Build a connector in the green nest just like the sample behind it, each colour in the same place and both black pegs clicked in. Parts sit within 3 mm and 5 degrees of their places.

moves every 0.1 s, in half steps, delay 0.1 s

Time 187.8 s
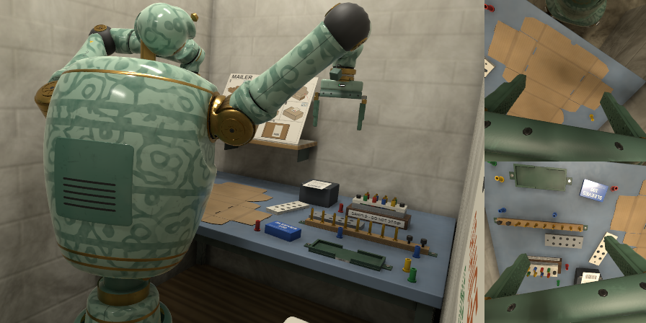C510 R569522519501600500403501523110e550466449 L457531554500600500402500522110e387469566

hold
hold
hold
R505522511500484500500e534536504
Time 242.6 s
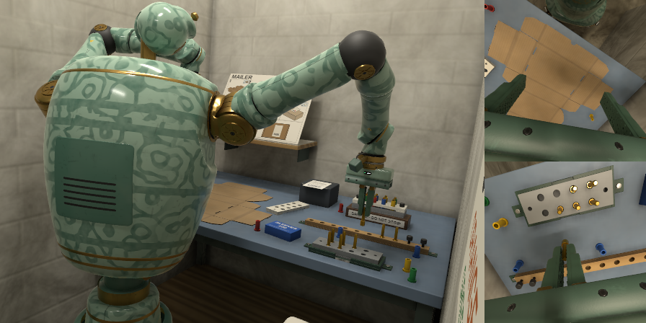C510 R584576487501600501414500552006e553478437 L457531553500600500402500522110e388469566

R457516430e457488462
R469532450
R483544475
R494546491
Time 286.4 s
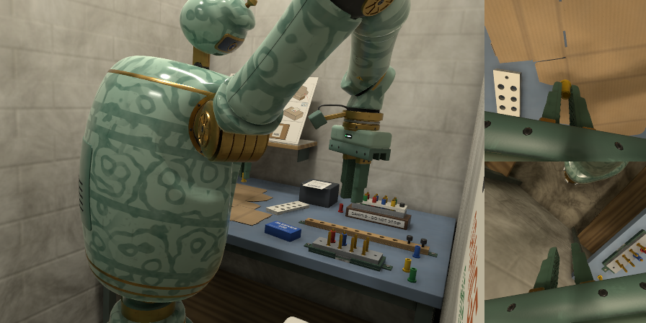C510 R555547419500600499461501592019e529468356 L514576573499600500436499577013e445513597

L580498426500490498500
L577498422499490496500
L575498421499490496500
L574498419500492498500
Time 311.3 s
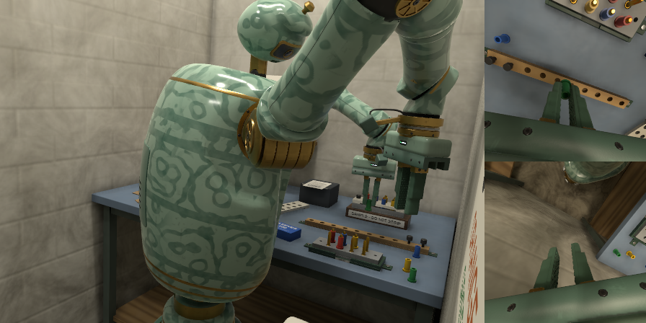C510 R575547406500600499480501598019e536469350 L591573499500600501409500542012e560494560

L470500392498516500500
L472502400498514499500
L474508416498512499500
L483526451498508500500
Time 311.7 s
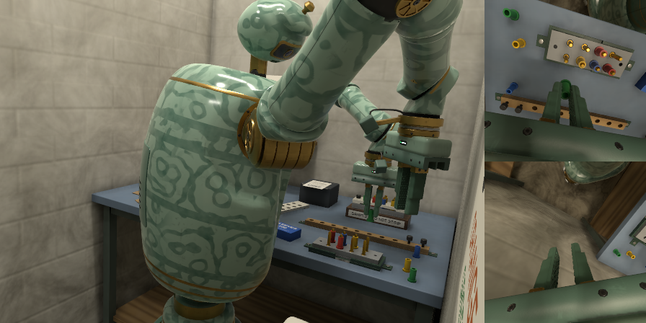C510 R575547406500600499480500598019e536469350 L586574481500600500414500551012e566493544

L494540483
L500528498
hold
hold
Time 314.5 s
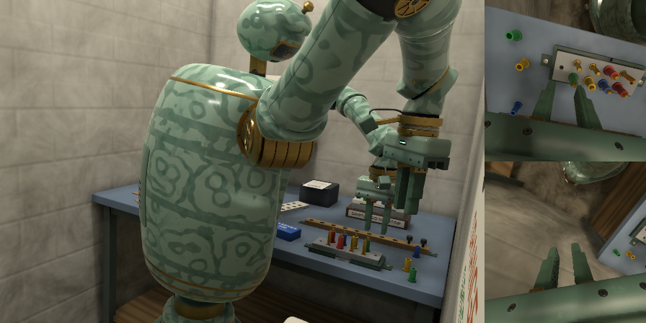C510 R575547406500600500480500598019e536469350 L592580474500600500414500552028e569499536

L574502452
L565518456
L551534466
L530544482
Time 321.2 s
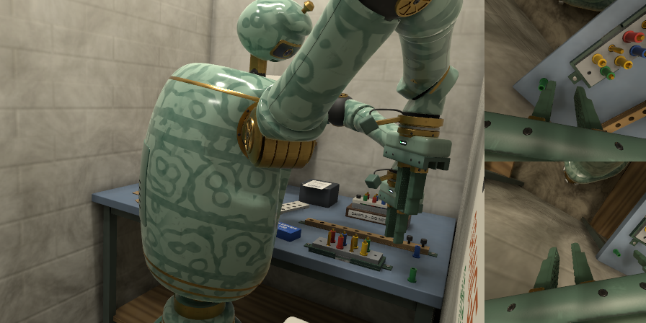C510 R575547406500600500480500598019e536469350 L597580460500600500498500600028e572513524

L539514467500554498500
L532528471500544498500
L518542483500526498500
L507550494
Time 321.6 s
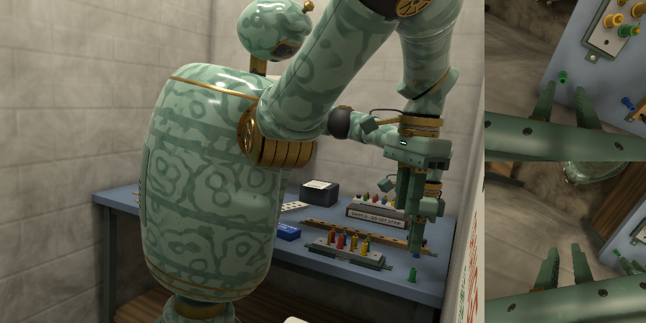C510 R575547406500600500480500598019e536469350 L605586453499600500536500593028e572521515

L502534500
hold
hold
hold
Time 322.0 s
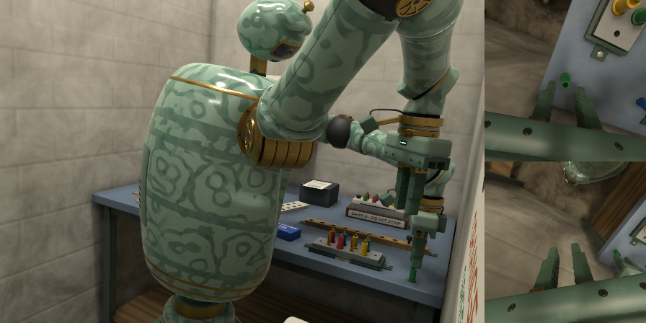C510 R575547406500600500480500598019e536469350 L605590453500600500536500593028e571524515

L500514500
L498528500
L498532500
L498528500500500500472
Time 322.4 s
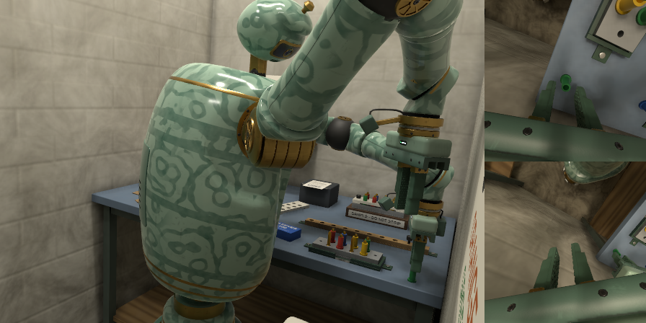C510 R575547406500600500480500598019e536469350 L605594453500600500536500593028e571527514

L498516500
hold
hold
L500498502
L500484502
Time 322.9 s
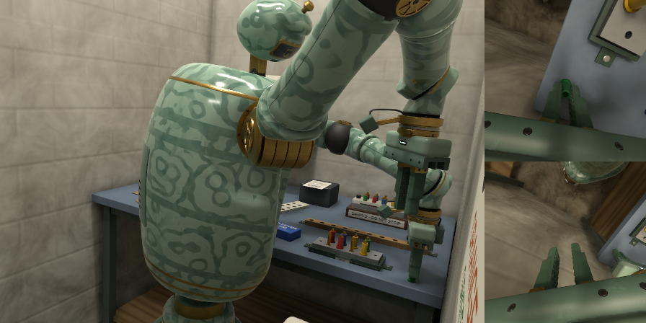C510 R575547406500600500480500598019e536469350 L605597453500600500536500593013e571528514

L500466500500496500500
L498444500500480500500
L496430501500462500500
L484424510500448500500
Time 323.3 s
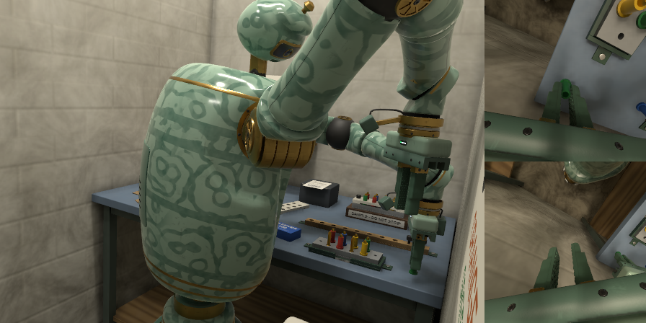C510 R575547406500600500480500598019e536469350 L605588453501600500526500597013e572520516

L469428523498442500500
L445454541498440500500
L426484556500438502500
L417498563500438502500
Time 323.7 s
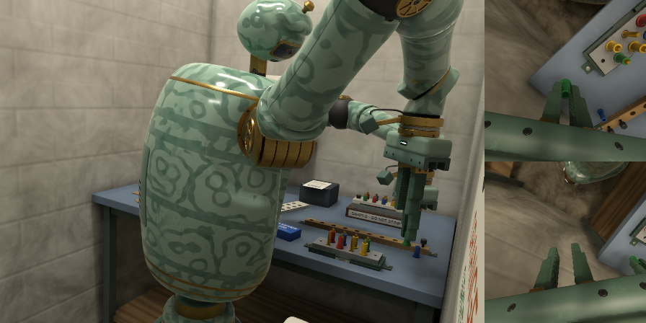C510 R575547406500600500480500598019e536469350 L596576459501600499482501598013e571507528

L415500563500438502500
L413500564500438502500
L413500564500436502500
L415500561500438502500
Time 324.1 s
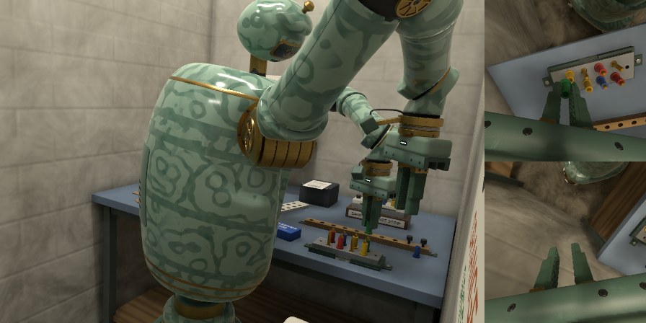C510 R575547406500600500480500598019e536469350 L575576475501600500433501575013e567495541

L422502557500444502500e469436531
L446516541499462502500e477452508
L472528520500482502500e490468484
L487522507500494502500e497484480
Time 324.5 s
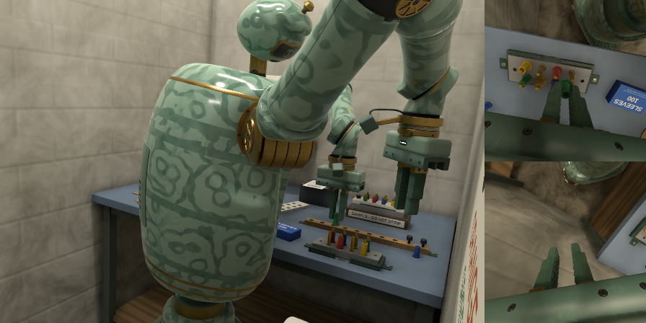C510 R574547406500600500480500598019e536469350 L563579484501600499415501553013e563485543

Le498494492
hold
hold
L500500500
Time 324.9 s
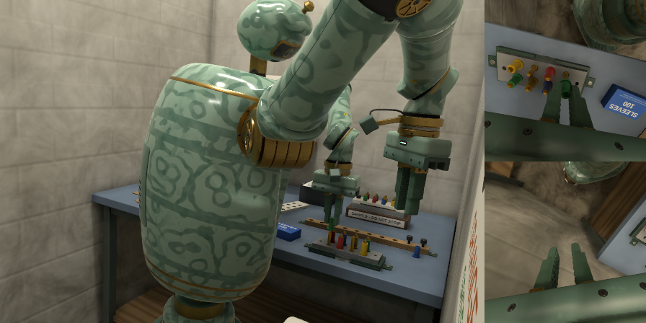C510 R575547406500600500480500598019e536469350 L562580484500600500414500551013e562484543

L500504500
L499508502
L499508502e500498494
L498508500e499494490
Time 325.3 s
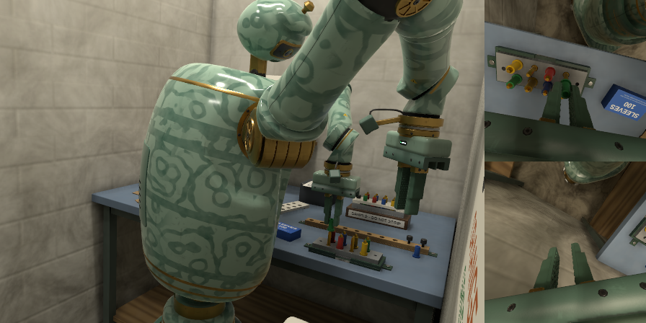C510 R575547406500600500480500598019e536469350 L562582484500600500414500551013e563484542

L498508499
L500508500
hold
hold
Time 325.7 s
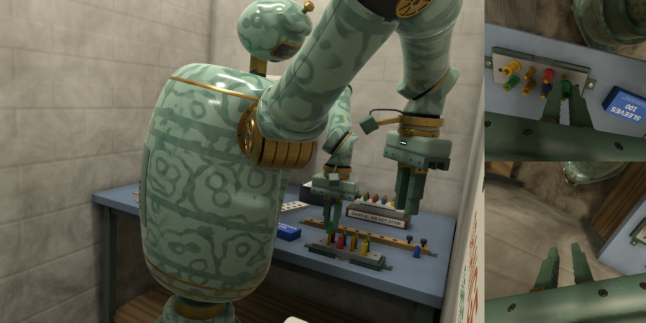C510 R575547406500600500480500598019e536469350 L562584484500600500414500551013e563485541

hold
L498516500e502498485
L498532500e505498470
L500534498e506502467
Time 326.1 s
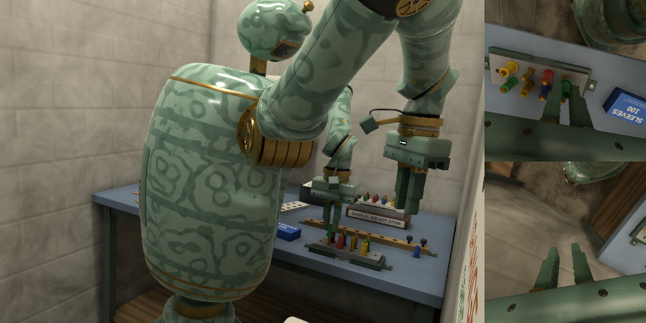C510 R575547406500600500480500598019e536469350 L562587485500600500414500551013e563484538

L500528500500500498510e503500472
L498516500500500498507e502500483
L498504500e501500496
hold
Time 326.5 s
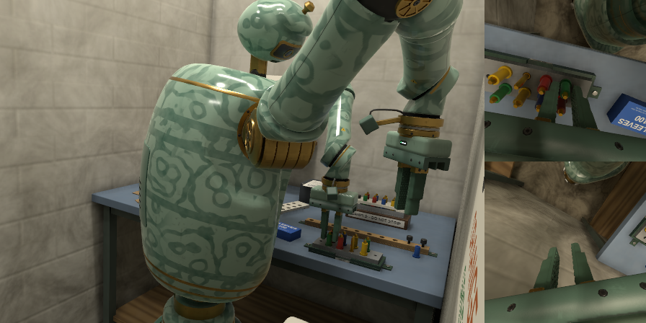C510 R575547406500600500480500598019e536469350 L562591484500600500414500551020e564485534

L498498500
L500484500
L502468500500500500509
L510452499
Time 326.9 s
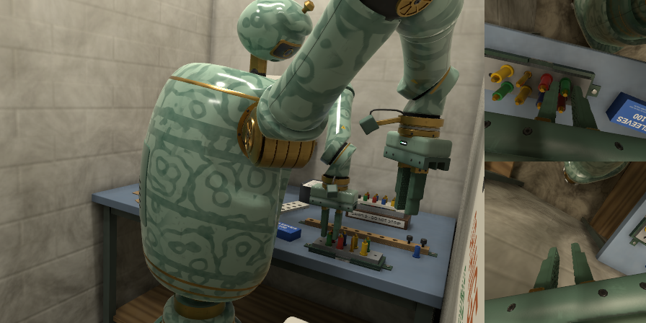C510 R575547406500600500480500598019e536469350 L563588484501600500414501551029e563482535

L525446502
L561464503
L593488507500500502500
L609498507
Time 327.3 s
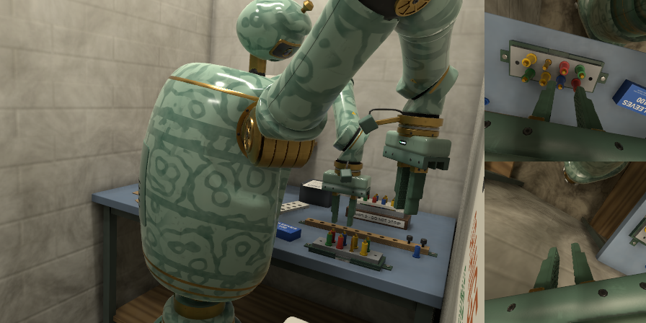C510 R574547406500600500480500598019e536469350 L575580485500600500414500551029e562482540

L611500506
L611500505
L611500505
L611500505
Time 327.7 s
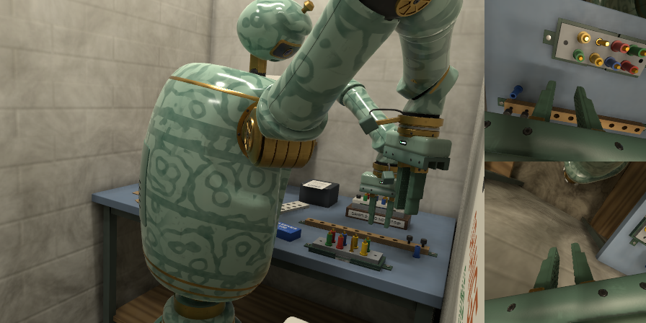C510 R575547406500600500480500598019e536469350 L600580486499600499414500551029e566492539

L608502503e524562473
L600514503e525576469
L584530505501500498500
L550544504
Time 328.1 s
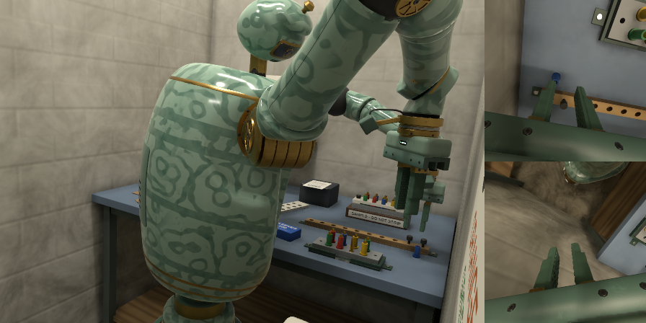C510 R575547406500600500480500598019e536469350 L622583487499600500414499551029e571507532

L516552500
L502536500
hold
hold
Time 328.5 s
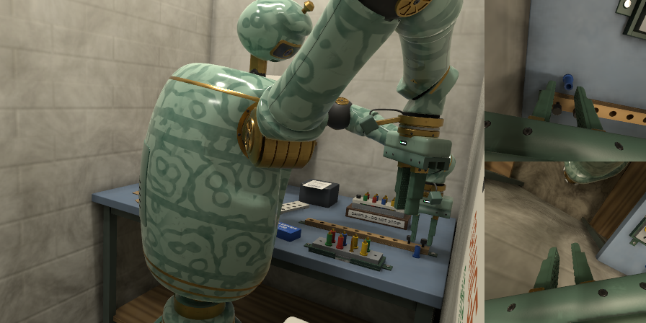C510 R575547406500600500480500598019e536469350 L625591487500600500414500551029e572513530

hold
L495512503
L491526506
L493530504
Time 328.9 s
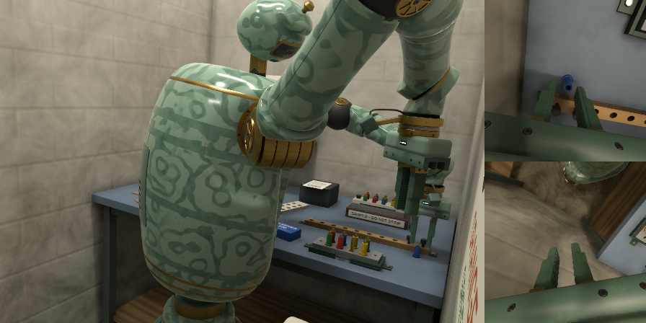C510 R575547406500600500480500598019e536469350 L624594488500600500414500551029e572514531

L497526503
L498516500
hold
hold
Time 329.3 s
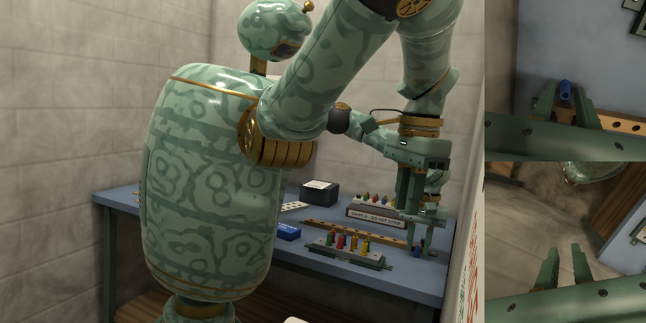C510 R575547406500600500480500598019e536469350 L623597488500600500414500551029e572516531

L500498500500500500472
hold
hold
hold
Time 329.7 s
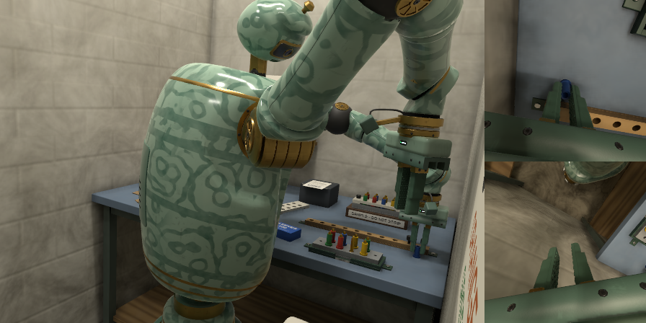C510 R575547406500600500480500598019e536469350 L623597488500600500414500551013e572516531

L498496500
L498482500
L500466500
L500450500
L498438499
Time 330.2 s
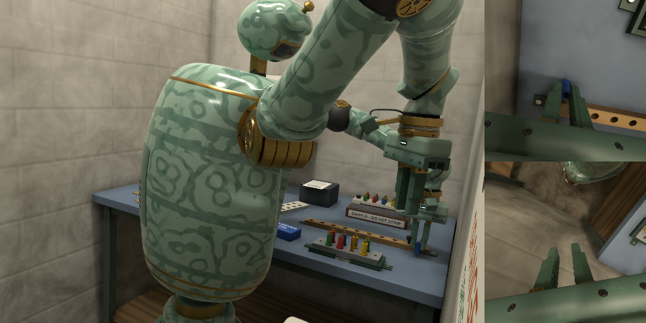C510 R575547406500600500480500598019e536469350 L623591488500600500414500551013e572512532

L487428497
L471426493e489440513
L441448486e485440522
L412480479e484448525
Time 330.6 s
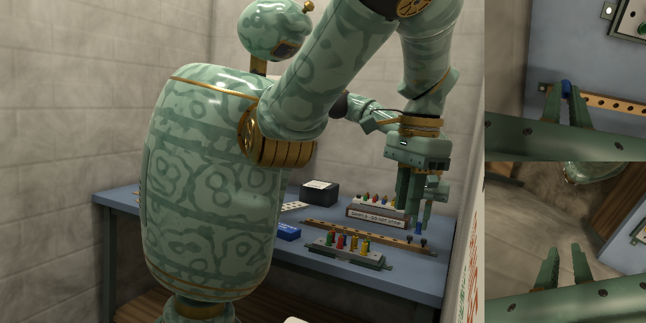C510 R575547406500600500480500598019e536469350 L616577486501600500414501551013e569500536

L401496476e484452517
L399498476e487458512
L396500475
L396500475
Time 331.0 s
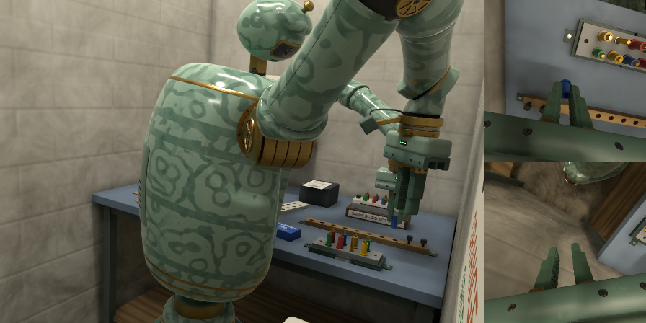C510 R575547406500600500480500598019e536469350 L597576482501600500414501551013e566490539

L401500476
L410504478
L440518484
L471530493
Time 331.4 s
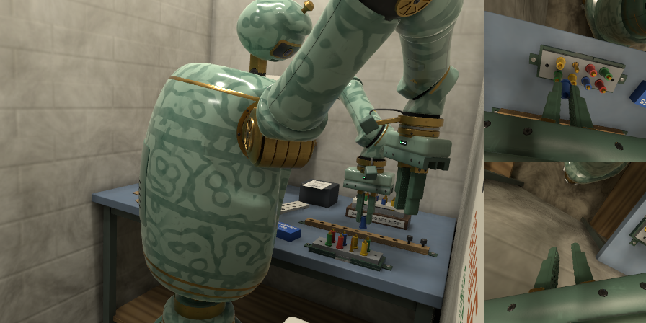C510 R575547406500600500480500598019e536469350 L577577477500600500414500551013e564484536

L489524497
hold
hold
hold
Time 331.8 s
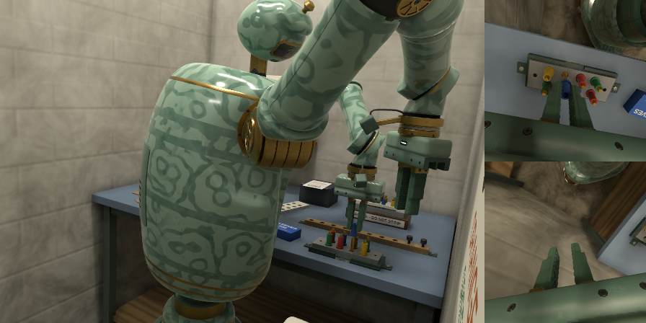C510 R575547406500600500480500598019e536469350 L575581477500600500414500551013e565486535

hold
L500502500
L500506500
L500508500
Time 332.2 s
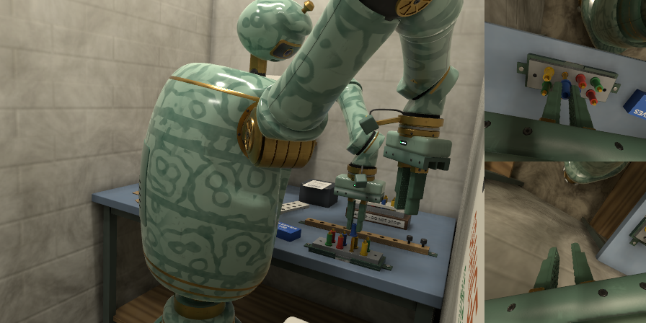C510 R575547406500600500480500598019e536469350 L575582477500600500414499551013e565486535

L500508500500500498500
L500508500
L498508500
hold
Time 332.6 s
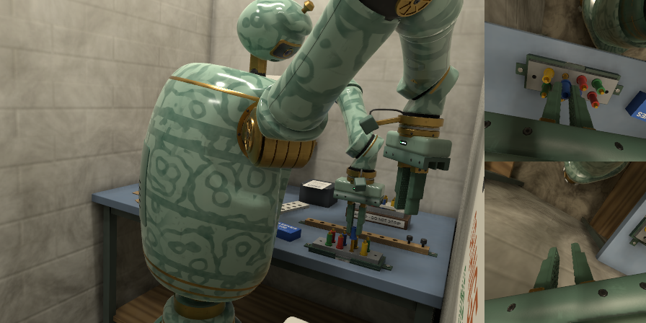C510 R575547406500600500480500598019e536469350 L575584477500600500414500551013e565487534

hold
hold
L500514500
L500530500
L498534499
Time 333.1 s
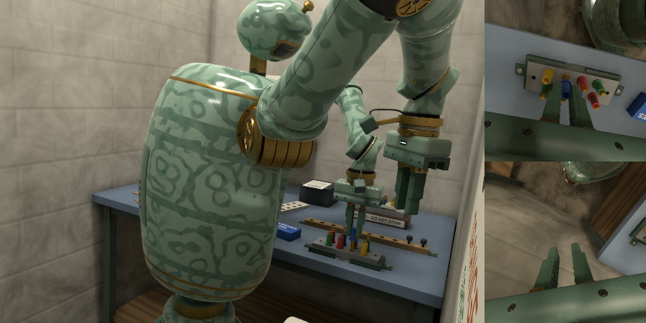C510 R575547406500600500480500598019e536469350 L575586477500600500414500551013e566490533

L498530499500500500510
L500518500500500500507
hold
hold
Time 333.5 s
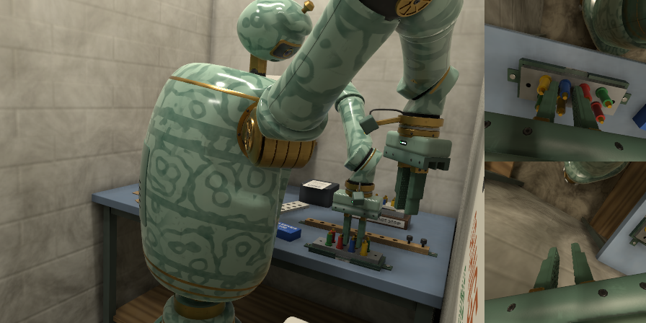C510 R575547406500600500480500598019e536469350 L575591476500600500414500551020e568493532

L498496500
L498484500
L500468502500502500500
L502452510500504500500
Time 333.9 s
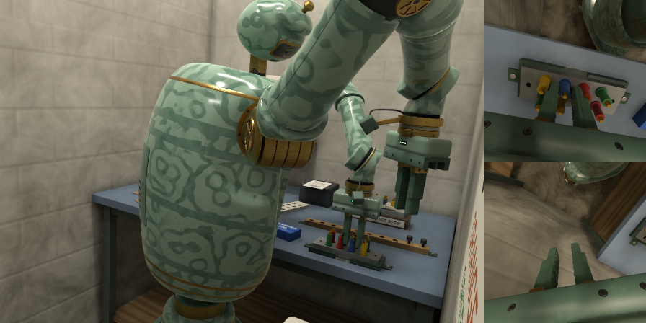C510 R575547406500600500480500598019e536469350 L575589477500600500414500551020e567490533

L506446523500504500500
L516464556500506500500
L527486588500508500500
L526498607500508502500
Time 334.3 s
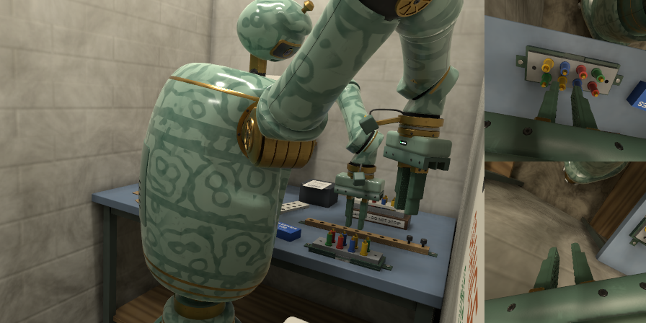C510 R575547406500600500480500598019e536469350 L579580488501600500417501556020e562486546

L516500611500508502500
L508500612502508500500
L500500612502508500500
L494500611502510500500e444520589
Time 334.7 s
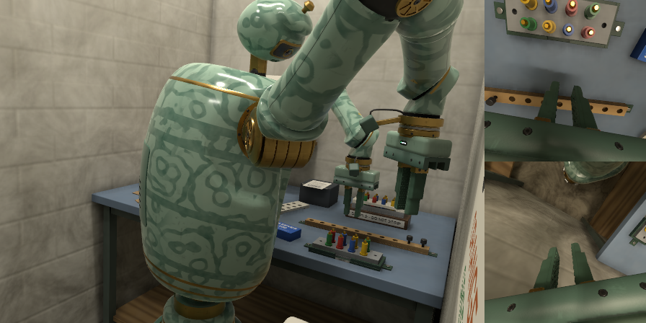C510 R575547406500600500480500598019e536469350 L581580512500600499421501561020e553489568

L488500613502510501500e432534598
L479500611502508501500e422548599
L468500607502508501500e415552588
L459500604502508501500e403548579
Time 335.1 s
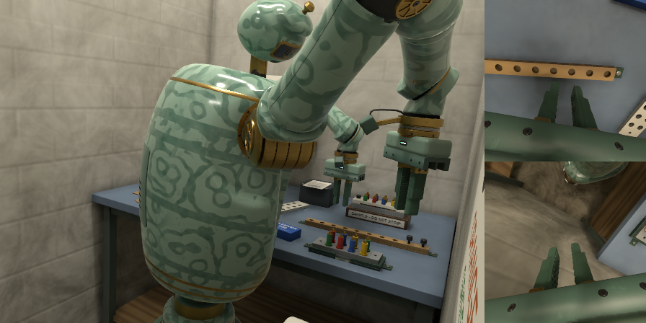C510 R575547406500600500480500598019e536469350 L578580533500600499425501566020e536498589

L452500601502508501500e394546569
L445500599502508501500e388544556
L440500596502508501540e380550545
L432500590502508501540
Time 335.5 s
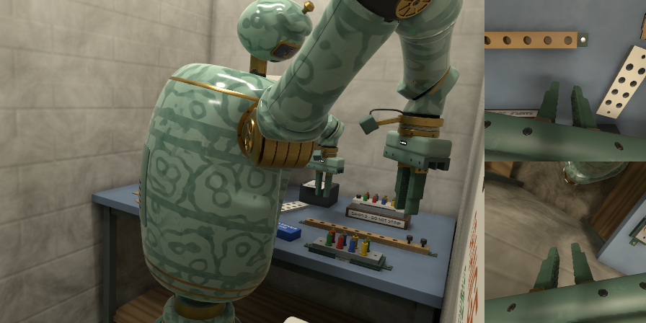C510 R575547406500600500480500598019e536469350 L567580555501600499429501571020e510509602

L427502585502508501540
L428514572500508502524
L438530557500506502500
L463546532
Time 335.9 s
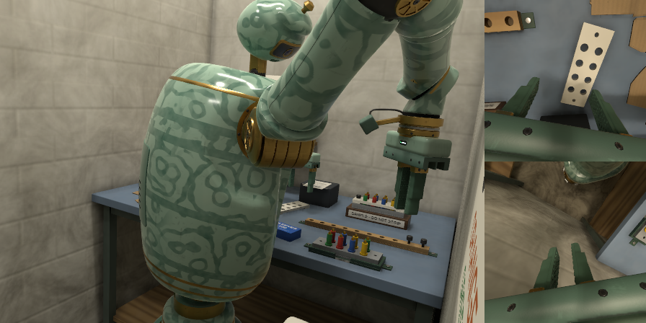C510 R574547406500600500480500598019e536469350 L551584573501600499434502575076e486520604

L487552512
L499534502502500501500
hold
hold
